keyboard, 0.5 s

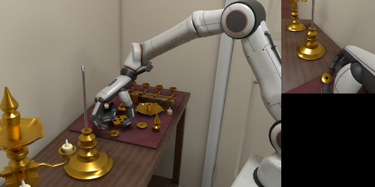R -79 571 943, 13 93 -35, -93 -1 -37, 30, tips 23 31 156, 23 102 157, 9 62 105, -14 57 94, -30 55 85. Base. Camera 1345, 1 42 91, 100 -2 0

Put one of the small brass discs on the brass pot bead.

> a4 f23 s4 x1
